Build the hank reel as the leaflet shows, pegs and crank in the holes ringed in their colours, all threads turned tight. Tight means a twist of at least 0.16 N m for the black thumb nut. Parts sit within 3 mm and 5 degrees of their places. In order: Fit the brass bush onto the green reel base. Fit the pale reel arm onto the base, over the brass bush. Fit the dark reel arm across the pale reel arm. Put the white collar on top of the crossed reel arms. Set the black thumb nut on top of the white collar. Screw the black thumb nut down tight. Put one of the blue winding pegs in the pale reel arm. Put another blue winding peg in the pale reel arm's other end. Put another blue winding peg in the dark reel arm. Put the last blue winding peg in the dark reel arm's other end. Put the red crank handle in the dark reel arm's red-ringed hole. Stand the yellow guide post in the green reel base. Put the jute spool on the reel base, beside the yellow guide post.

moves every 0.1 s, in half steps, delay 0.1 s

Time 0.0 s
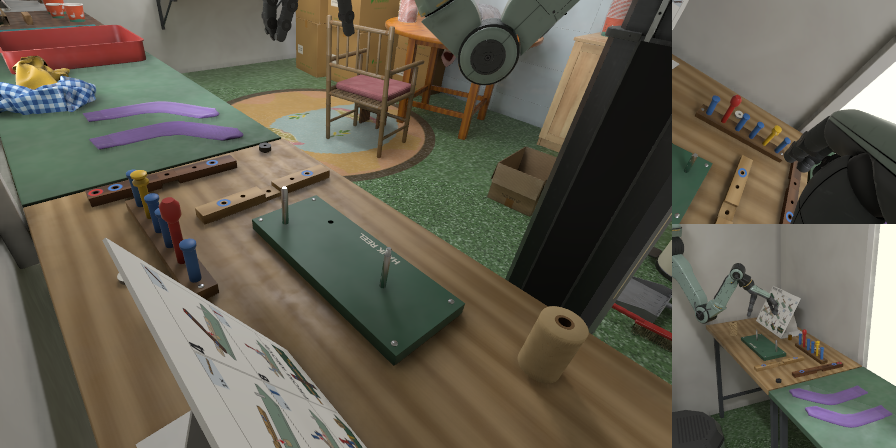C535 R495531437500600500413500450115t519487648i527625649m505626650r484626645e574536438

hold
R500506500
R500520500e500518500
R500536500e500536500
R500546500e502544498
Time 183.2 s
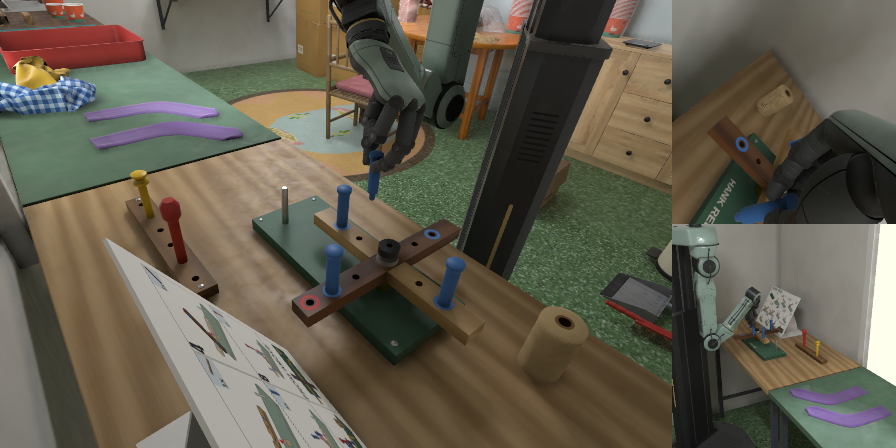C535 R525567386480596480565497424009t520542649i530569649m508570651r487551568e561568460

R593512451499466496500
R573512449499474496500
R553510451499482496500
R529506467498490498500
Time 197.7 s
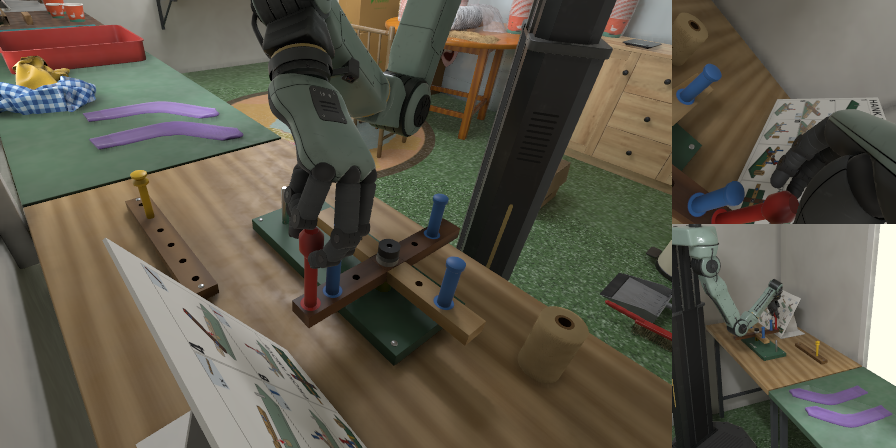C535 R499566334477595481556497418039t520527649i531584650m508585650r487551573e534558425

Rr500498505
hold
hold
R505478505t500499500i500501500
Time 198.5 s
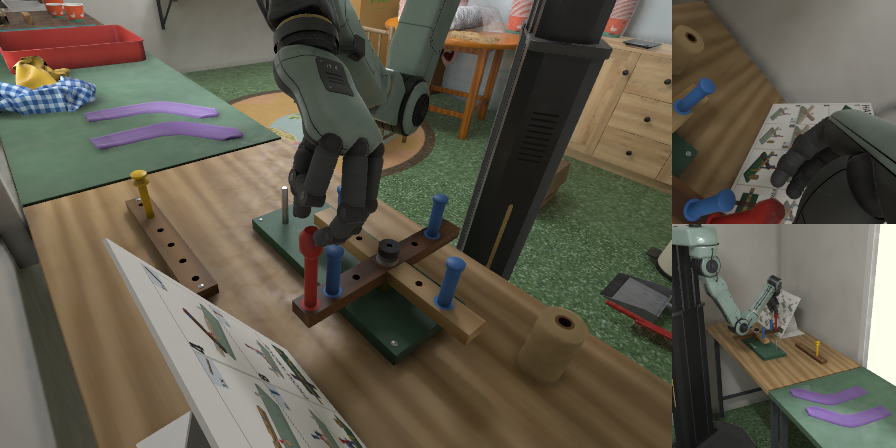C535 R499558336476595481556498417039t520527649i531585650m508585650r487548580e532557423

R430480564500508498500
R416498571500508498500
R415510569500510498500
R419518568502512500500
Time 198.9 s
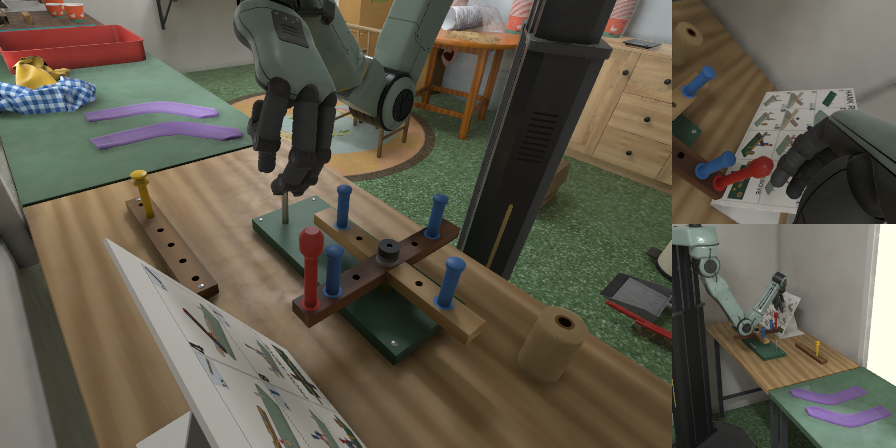C535 R486552349476595482551497414040t520527649i531585650m508585650r487548580e525556426

R420522566502512500500
R418526565502512500500
R418528565502514502500
R418530565502514502500
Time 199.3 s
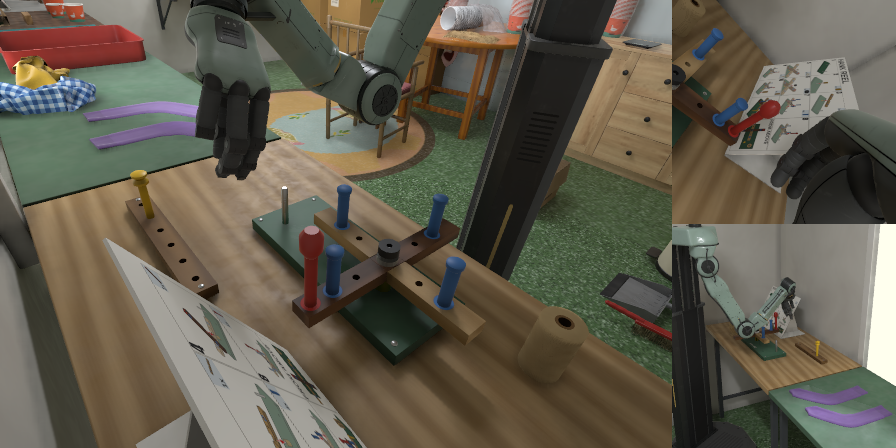C535 R468557364475596484544497410040t520527649i531585650m508585650r487548580e520556434

R420532564502512502500
R420534562504512503500
R421534560504512503500
R418534561504512503500
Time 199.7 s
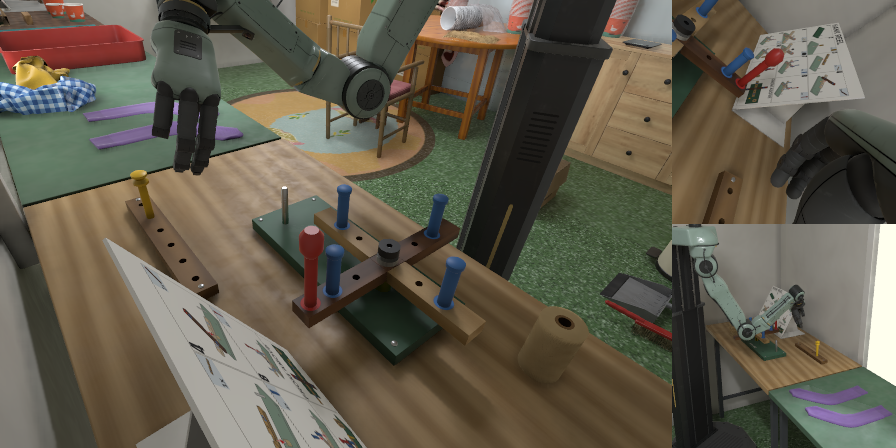C535 R450564379473596488535498406040t520527649i531585650m508585650r487548580e516556441

R418536561502510502500
R423536558502508502500
R429536551502508502500
R449538533
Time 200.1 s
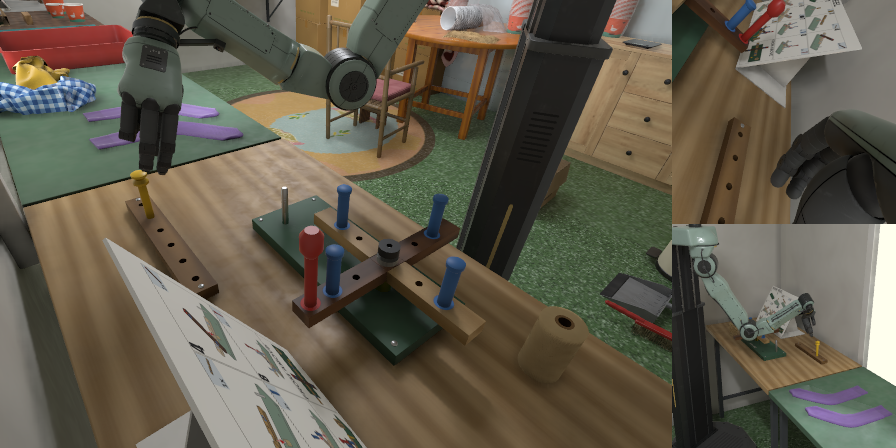C535 R430573394472596491527499404040t520527649i531585650m508585650r487548580e508553447

R471540513
R484542499
R487540495
R493524496
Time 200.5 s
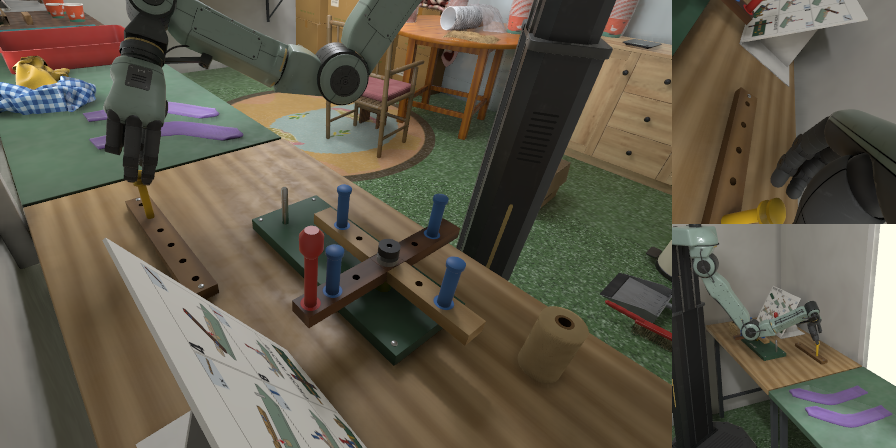C535 R423581397471595492526499403040t520527649i531585650m508585650r487548580e507552447

R498508500
hold
hold
hold
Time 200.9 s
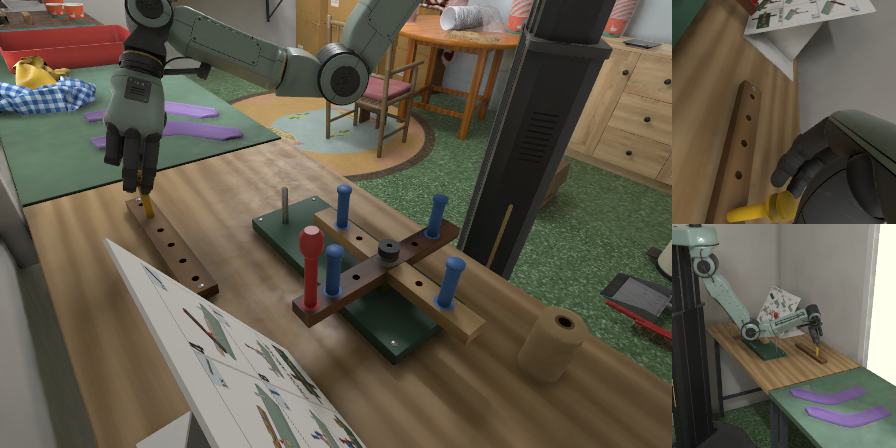C535 R422585397471595492526500403040t520527649i531585650m508585650r487548580e507552447

hold
Rt500505500i500495500m500495500
Rt500506500i500494500m500494500
Rt500506500i500494500m500494500
Rt500506500i500493500m500494500
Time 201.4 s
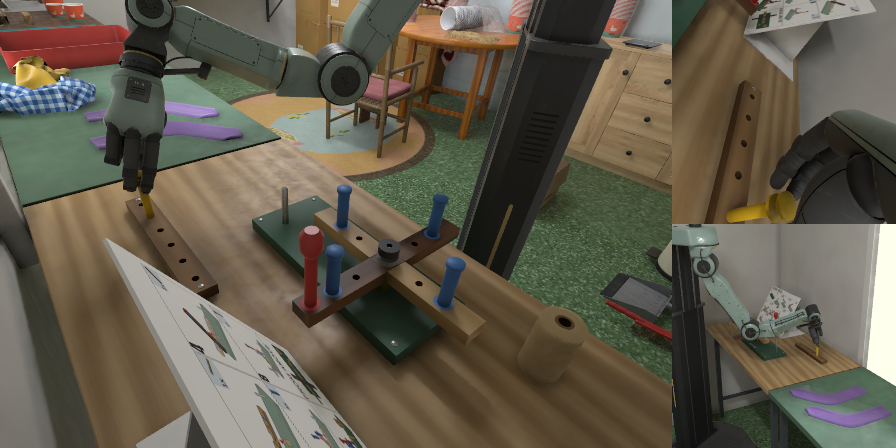C535 R422585396471595492526500403032t520530649i531581650m508581650r487548580e507552447

Rt500505500i500494500m500494500
Rt500505499i500493499m500494499
Rt500505499i500493499m500494499
Rt500500499i499499500m500494500
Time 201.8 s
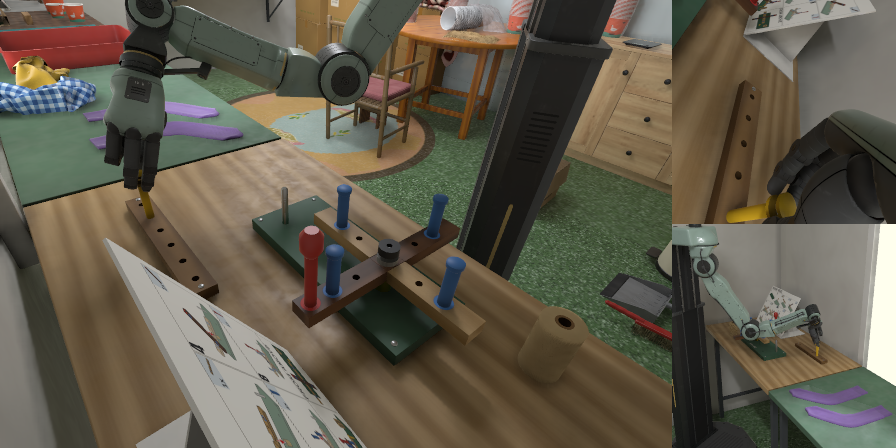C535 R422585396471595492526500403019t520536649i531575650m508574650r487548580e507552447

Rt500503499i499499499m500499499
Rt501508498i499497499m500499499r500500498
Rt501510498r500500496
Rm500498499
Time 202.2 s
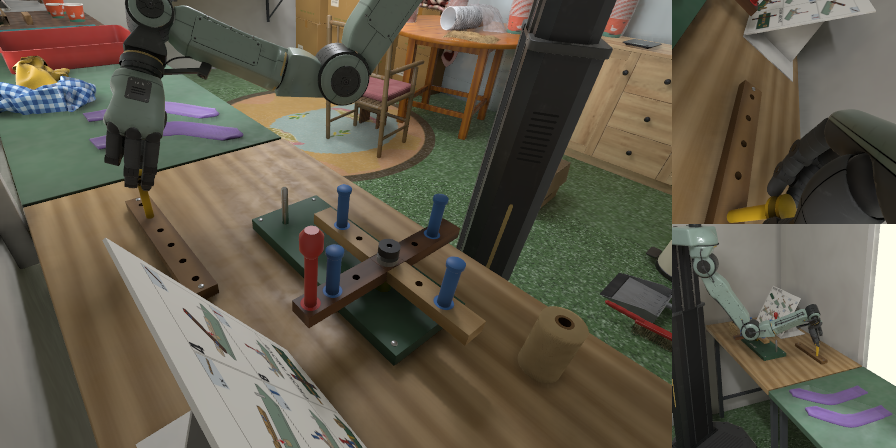C535 R422585396471595492526500403018t520536649i531573650m508572650r487548579e507552447

R500490500t500507499i499496499r500500496
R500474500m500497498r500500497
R512466502500504500500t500507498r500500497
R533470511500510500500r500501497
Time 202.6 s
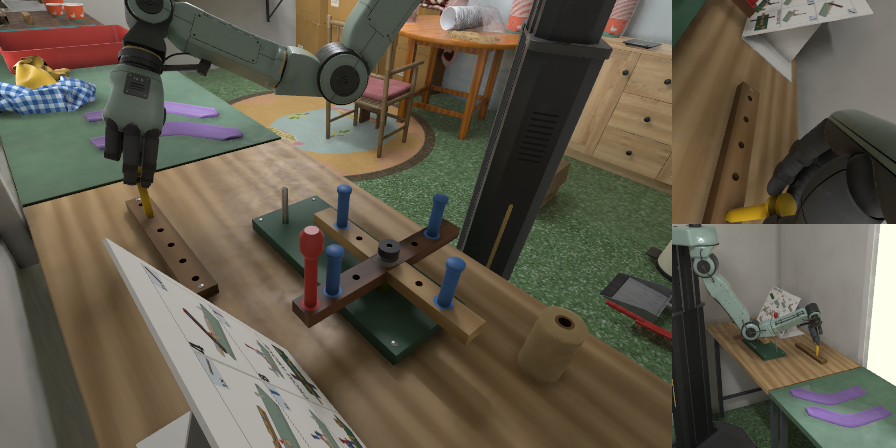C535 R422582396471595492526500403017t519537649i531574650m508573650r487548574e506552447

R556478515500518500500t501508498i499495499r500501497
R572482516500528500500t501509498i499495498m499496499r500501497
R582486516500532500500t501510498i499494498r500501497
R587488513500538498500
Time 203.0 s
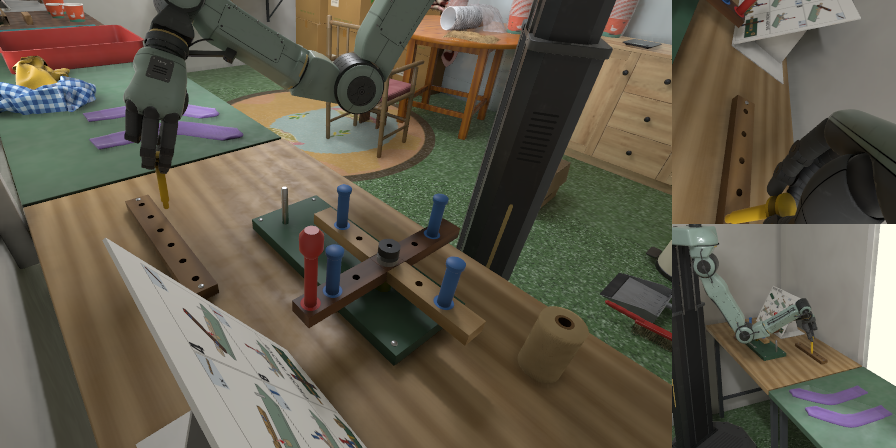C535 R433576399470595496512500401017t519537649i531573650m508573649r487549571e517558449

R592492510500546498500t501510497r500501498
R596494507500552498500r500502499
R603494506500556498500
R599496503500556498500
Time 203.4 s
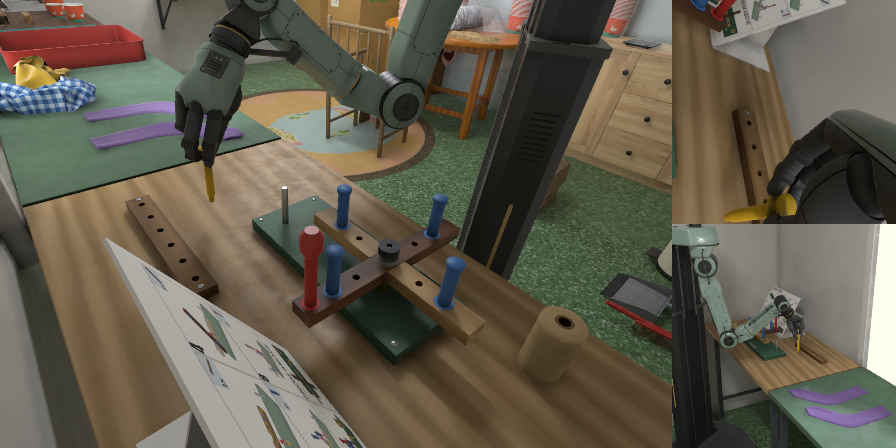C535 R454574402471595506478500403016t519537649i531573650m508572650r487551568e540566453

R591500502500552498500
R584500500500548498500
R576502499498544498500
R570502498498538498500
